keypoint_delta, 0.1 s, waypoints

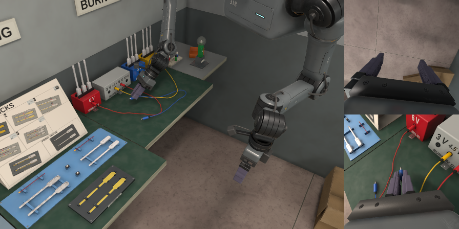R -173 845 1177, -60 74 -30, -44 0 90, 11. L 249 731 621, -14 99 7, 56 2 83, 94. Base. Camera 1719, 1 63 77, 100 -2 0

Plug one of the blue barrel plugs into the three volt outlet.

R494502497488500521500500504 L500499499 B500500500
